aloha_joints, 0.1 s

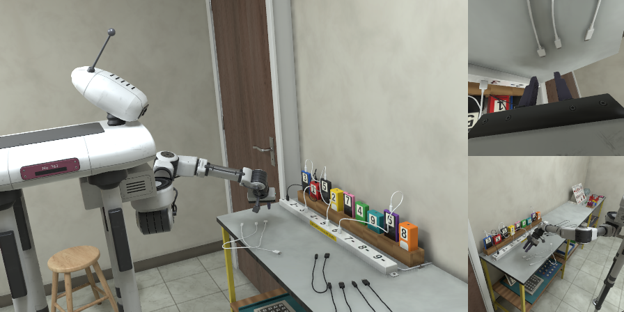R joints -76 102 106 100 -56 -73 83, 761 378 83, 30 58 -75, -89 46 0, 32. Torso joints 611. Base. Camera 29 -1390 822, 32 91 -26, 93 -35 -10
[-1.327, 1.773, 1.852, 1.739, -0.979, -1.265, 1.455, 0.29, 0.611, 0.000, 0.000, 0.000]

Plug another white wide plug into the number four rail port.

[-1.313, 1.727, 1.916, 1.730, -0.894, -1.221, 1.403, 0.29, 0.612, 0.000, 0.000, 0.000]
